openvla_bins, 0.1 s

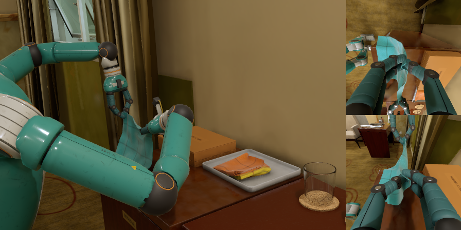R -80 48 1295, -43 18 88, 84 -28 47, 0, tips 0 -2 145, 12 5 147, -12 4 148. L -186 -4 1462, 20 96 21, 83 -28 48, 0, tips 0 8 146, 12 -2 146, -12 -4 148. Base. Camera 520, -7 -96 -26

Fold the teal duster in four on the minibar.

133 133 132 129 129 126 0 128 128 128 128 128 128 128 128 128 133 133 132 129 128 126 0 128 128 128 128 128 128 128 128 128 128 128 128
